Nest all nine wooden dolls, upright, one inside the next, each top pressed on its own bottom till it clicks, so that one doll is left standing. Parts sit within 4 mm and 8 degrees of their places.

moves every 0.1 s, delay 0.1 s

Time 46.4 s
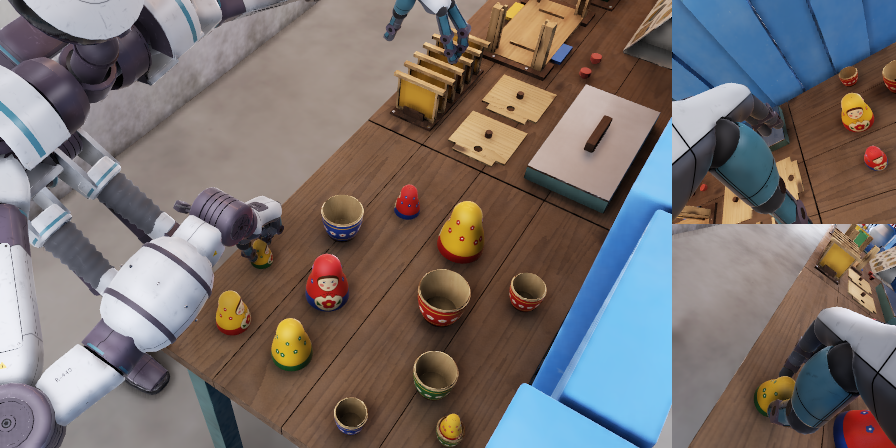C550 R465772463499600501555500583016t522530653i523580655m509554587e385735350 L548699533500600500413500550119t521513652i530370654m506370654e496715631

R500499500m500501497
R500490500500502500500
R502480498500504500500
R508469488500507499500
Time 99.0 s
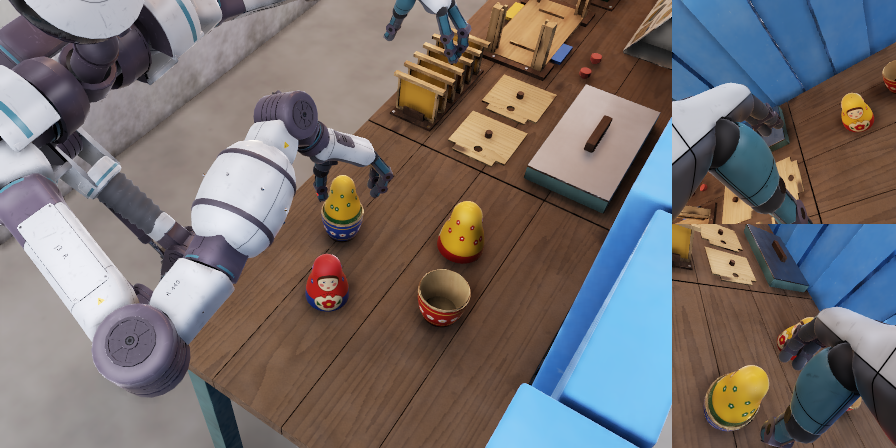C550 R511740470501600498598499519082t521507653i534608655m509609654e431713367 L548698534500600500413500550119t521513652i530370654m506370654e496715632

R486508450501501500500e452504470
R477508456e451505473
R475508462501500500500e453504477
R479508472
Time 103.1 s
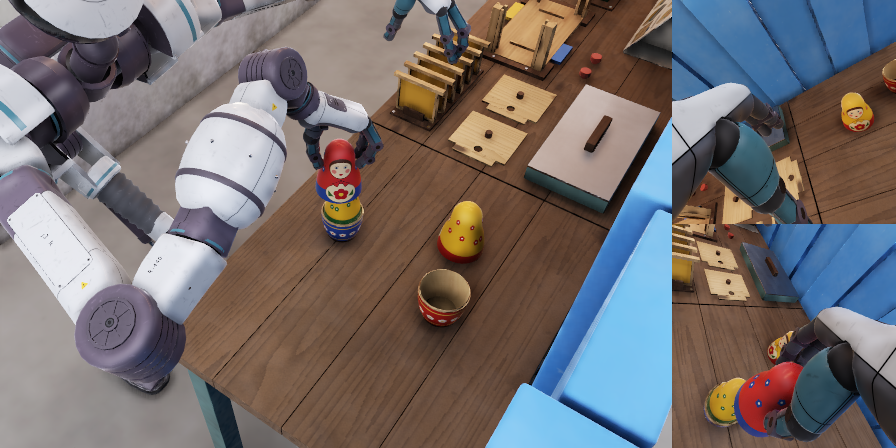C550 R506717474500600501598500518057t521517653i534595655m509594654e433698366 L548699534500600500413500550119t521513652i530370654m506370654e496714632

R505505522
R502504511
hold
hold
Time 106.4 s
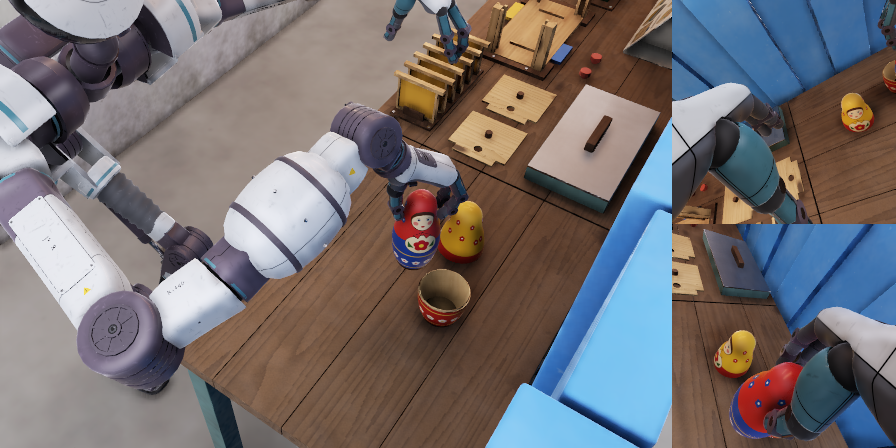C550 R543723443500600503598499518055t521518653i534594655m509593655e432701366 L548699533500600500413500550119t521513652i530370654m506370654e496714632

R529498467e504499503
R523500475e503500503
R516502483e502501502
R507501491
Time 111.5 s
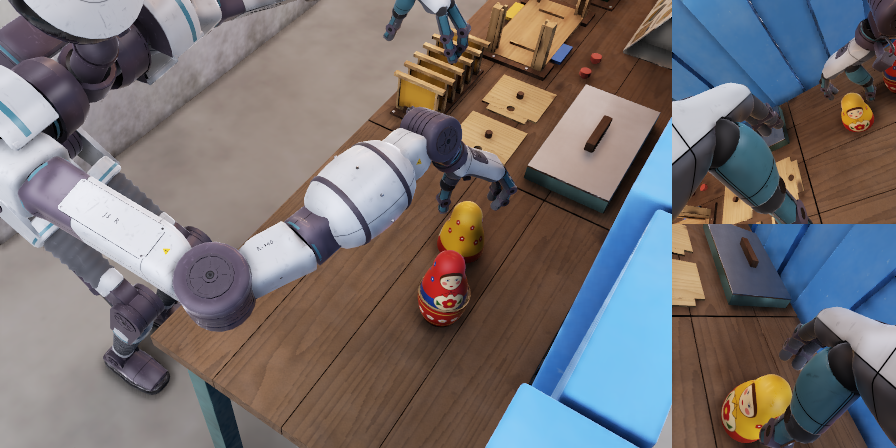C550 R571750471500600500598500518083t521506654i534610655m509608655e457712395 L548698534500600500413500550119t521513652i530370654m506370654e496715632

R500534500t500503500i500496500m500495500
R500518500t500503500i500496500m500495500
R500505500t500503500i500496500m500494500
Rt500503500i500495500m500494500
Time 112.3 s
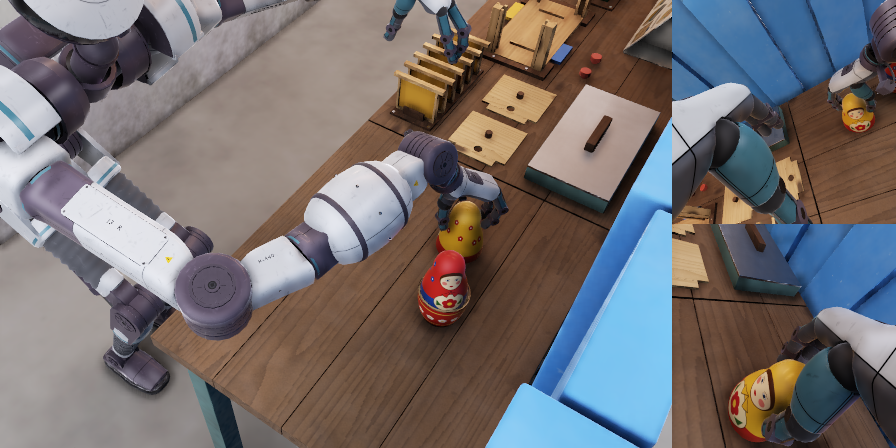C550 R571762471500600500598500518066t521511654i534599655m509597655e455718395 L548699533500600500413500550119t521513652i530370654m506370654e496715632

Ri500495500
Rt500502500i500499500m500499500
Rt500506500i500499500m500497500
Rt500508500
Ri499497499m500497499
Ri499496499m500496499
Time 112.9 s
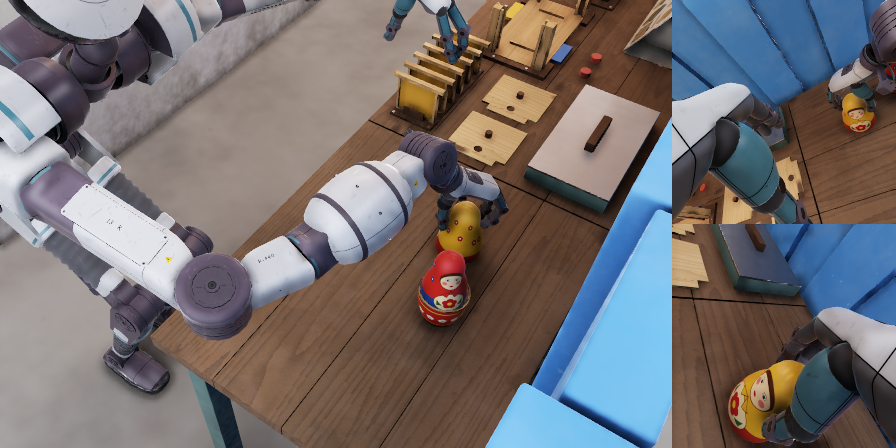C550 R571762471500600500598500518065t521511654i534596655m509596655e455718395 L548699533500600500413500550119t521513652i530370654m506370654e496715632

hold
Rt501507500
R500499500
R500490500
R500478499
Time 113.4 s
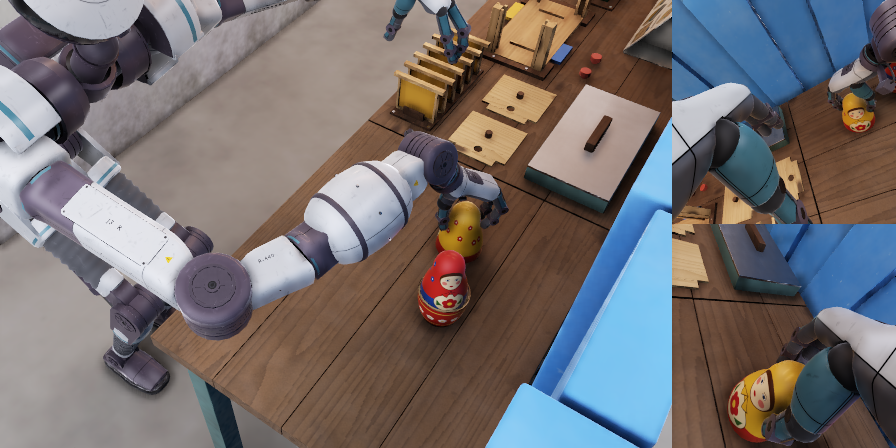C550 R571762471500600500598500518064t522511654i534596654m509595654e455718395 L548699533500600500413500550119t521513652i530370654m506370654e496715632

R498462496
R496451493500500501500e501473494
R495445487e498468490
R494446482e495471488
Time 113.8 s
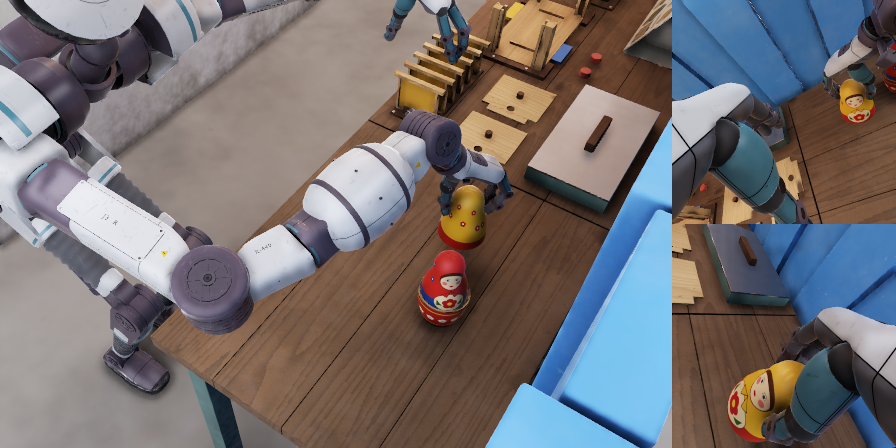C550 R571745469500600500598500518064t522511654i534596654m509595654e456712393 L548699533500600500413500550119t521513652i530370654m506370654e496715632

R491449477e493475486
R490450474501500500500e491475484
R489454469
R488457466
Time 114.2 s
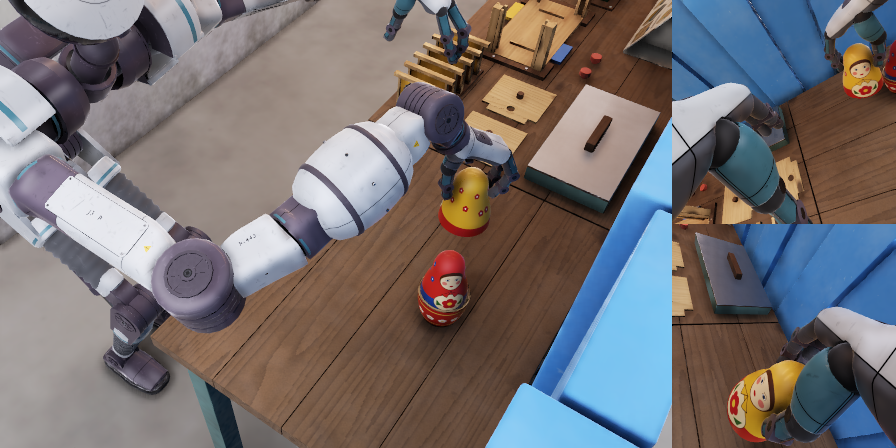C550 R567724459500600501598500518064t522511654i534596654m509595654e453700387 L548699533500600500413500550119t521513652i530370654m506370654e496715632

R486464461
R484471457500500501500e481487478
R484484454e478493476
R484495456e476500476
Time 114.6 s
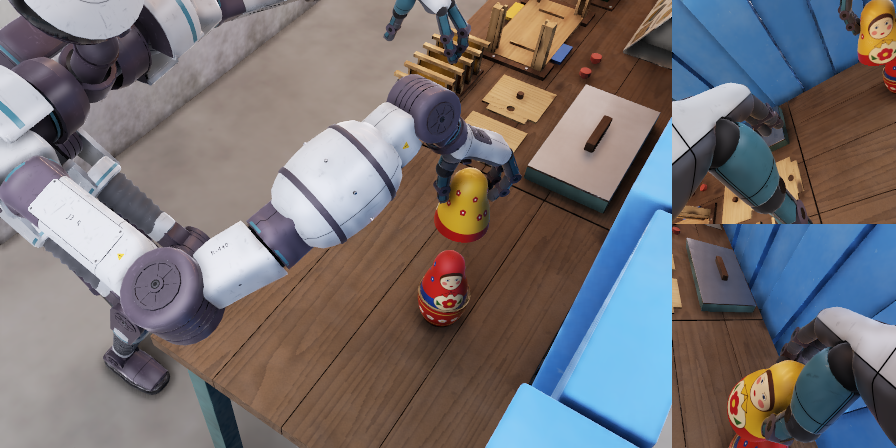C550 R561710443500600501598500518064t522511654i534596654m509595654e446694379 L548699534500600500413500550119t521513652i530370654m506370654e496715632

R487505464t499507500i500497500e479505480
R491505476
R496504488
hold
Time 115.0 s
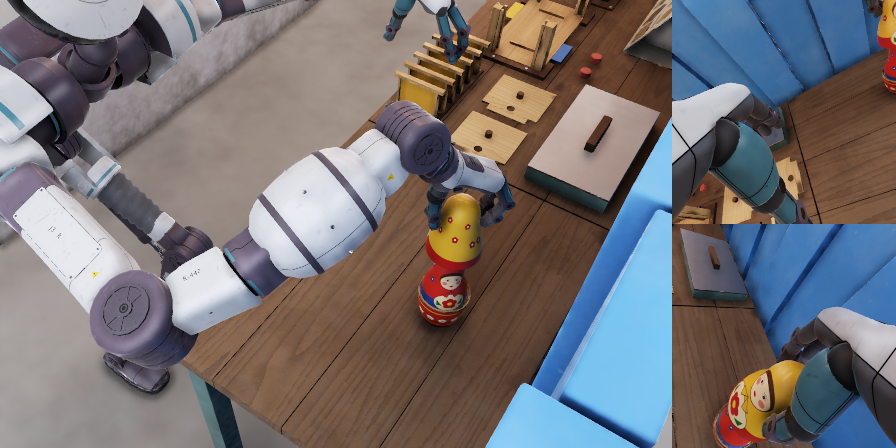C550 R556712429500600501598500518064t521511654i534596655m509595654e437695370 L548698533500600500413500550119t521513652i530370654m506370654e496714632

hold
hold
R500512500t501509500i500496500
R500526499499500500500t501514499i499494499m500494499
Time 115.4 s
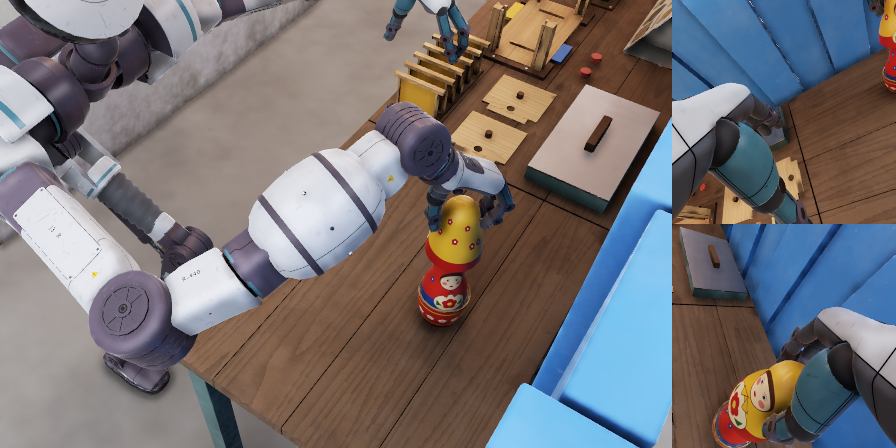C550 R556712429500600501598500518064t521511654i534596655m509595654e437695370 L548699534500600500413500550119t521513652i530370654m506370654e496714632

R500542499t501518499i499492499m500492499
R501549500e495523497
R500552500t501518498i499490499m500490498
R500546500
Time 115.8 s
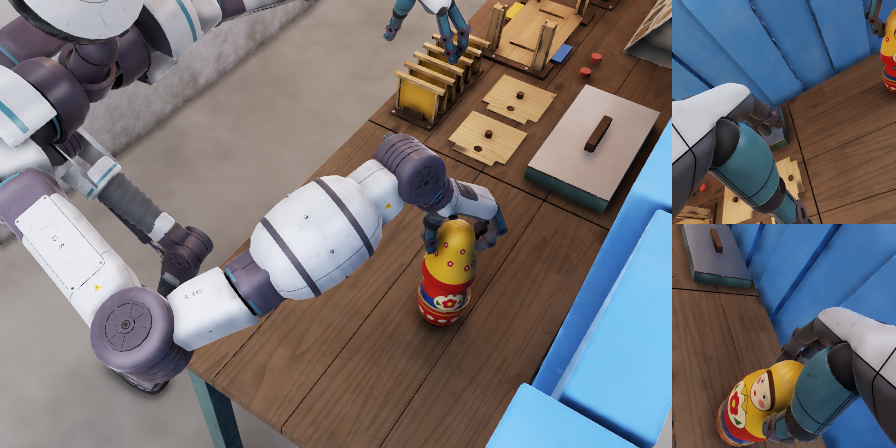C550 R556729429499600500598501518063t521512654i534595655m509595655e435703369 L548699533500600500413500550119t521513652i530370654m506370654e496715632

R500536500
R500525500
R500515500
R499511500
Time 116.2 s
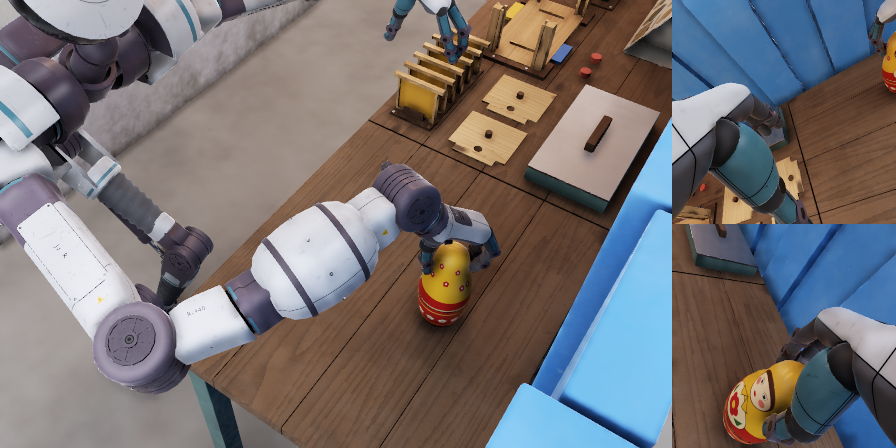C550 R556743429500600500598500518063t521512653i534595655m509595655e433711368 L548699533500600500413500550119t521513652i530370654m506370654e496715632

R499508500
R500508500
hold
hold
hold
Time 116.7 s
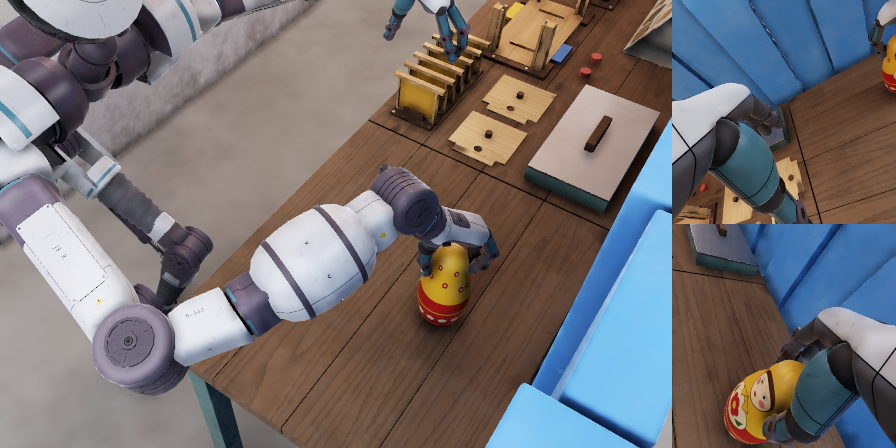C550 R556744429500600500598500518063t521511653i534594655m509594654e433713368 L548698534500600500413500550119t521513652i530370654m506370654e496715632

R500508500t501510500i500496499m500496499
Rt501500500i500499500m500499500
Rt500499500i500501500m500501500
hold
Rt500501500i500501500m500501500
R499500500t500501500i500501500
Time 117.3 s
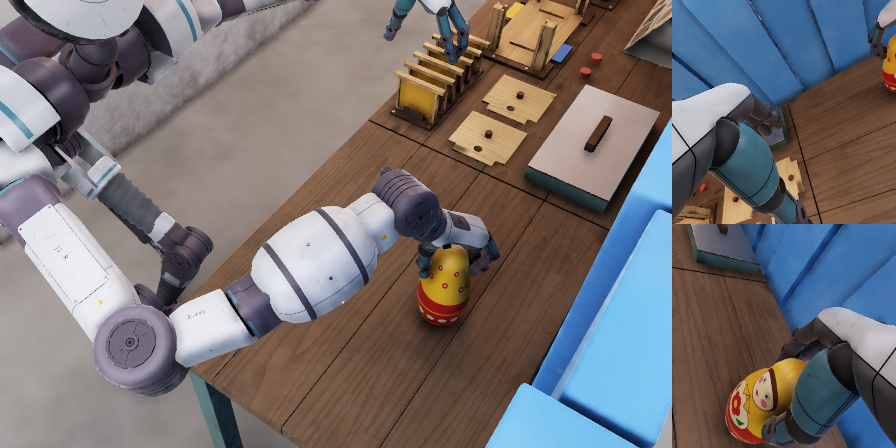C550 R556745429500600500598500518068t521508653i534596655m509596654e433713368 L548699533500600500413500550119t521513652i530370654m506370654e496715632

R500498500t500497500i500505500m500505500
R500495500t500493500i499513500m500512500
R500489500t501491500i499515500m500516500e501490499
R499481500t501495500i500510500m500511500
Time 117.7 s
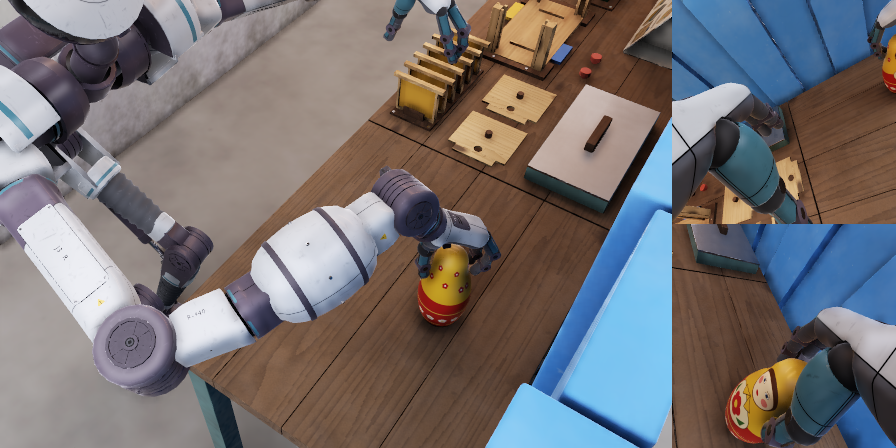C550 R556745429500600500598500518077t521506653i534603655m509602654e433713368 L548699533500600500413500550119t521513652i530370654m506370654e496715632

R495465500t500499500m500504500
R489455502t500502500
R478451504t500503500m500499500
R467459506e488479488
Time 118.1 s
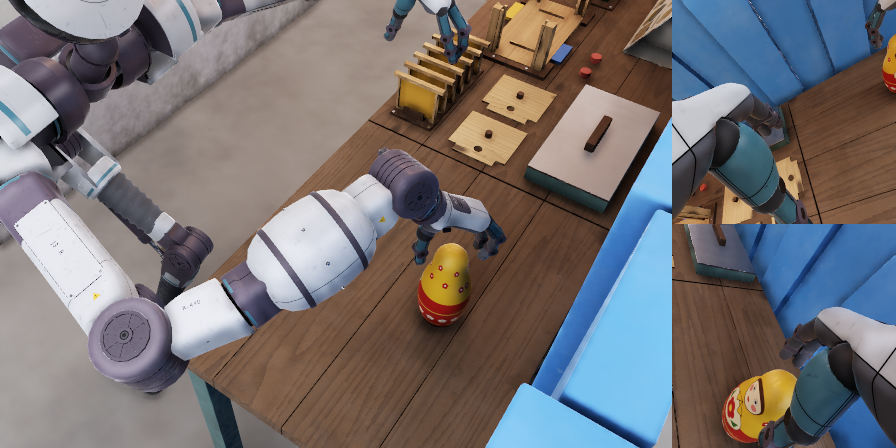C550 R554732429500600500598500518091t521501653i534612655m509613654e433706367 L548699533500600500413500550119t521513652i530370654m506370654e496714632

R462465506e483481485
R463472505e484485487
R470481505e488491491
R478489504e490494493
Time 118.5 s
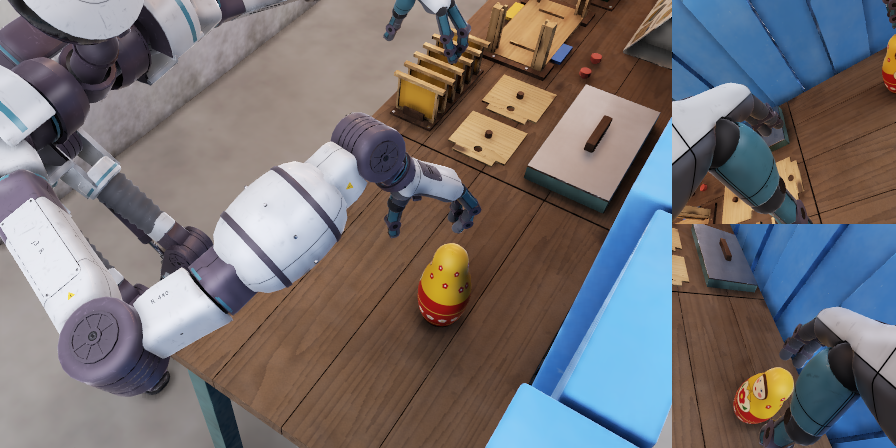C550 R540717431501600500598500518089t521503653i534612655m509612654e427699362 L548698533500600500413500550119t521513652i530370654m506370654e496715632

R488496502
hold
hold
hold
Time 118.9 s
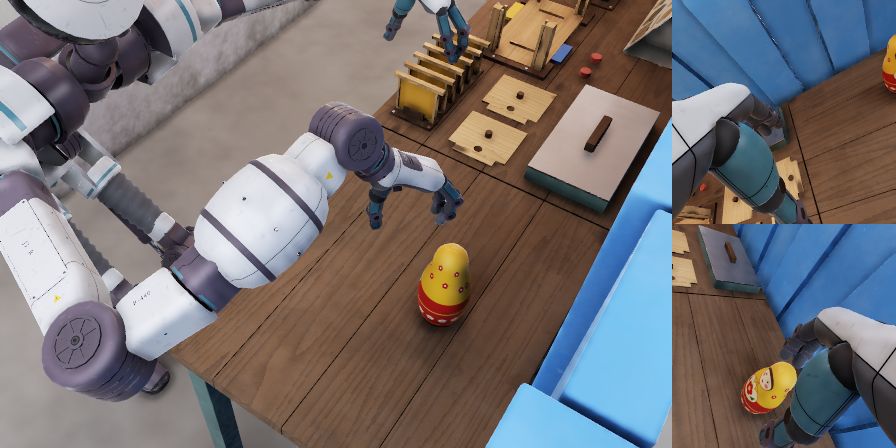C550 R534714432500600500598500518089t521503653i534612655m509612654e424698359 L548698533500600500413500550119t521513652i530370654m506370654e496715632

hold
hold
hold
hold
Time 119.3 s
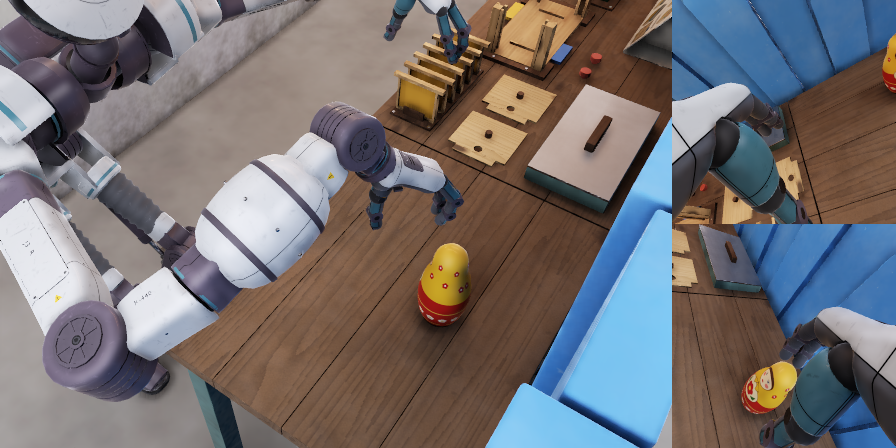C550 R534714432500600500598500518089t521503653i534612655m509612654e424698359 L548699533500600500413500550119t521513652i530370654m506370654e496715632

hold
hold
hold
hold
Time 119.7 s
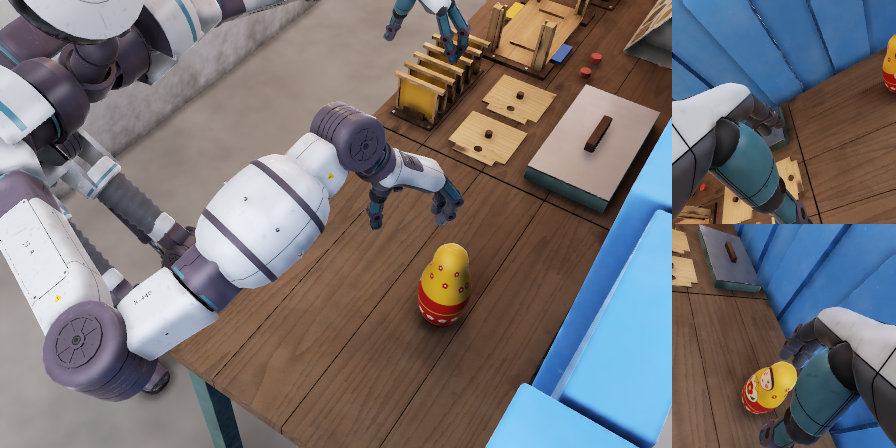C550 R534714432500600500598500518089t521503653i534612655m509612654e424698360 L548699533500600500413500550119t521513652i530370654m506370654e496715632

done
